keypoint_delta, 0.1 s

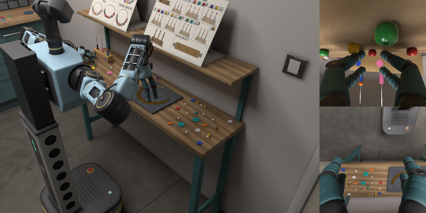R -71 635 997, 0 100 0, -67 0 74, 112, tips 19 -66 131, 19 66 131, -19 66 131, -19 -66 131. L -480 879 1831, 78 54 31, -37 0 93, 28, tips 19 22 131, 19 -22 131, -19 -22 131, -19 22 131. Base. Camera 1706, 0 58 81, 100 -1 0

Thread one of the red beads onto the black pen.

R500500500500500500500500500r500500500 L500500500505501487495501513t500495500i500510500m500510501r500490501 B500500500
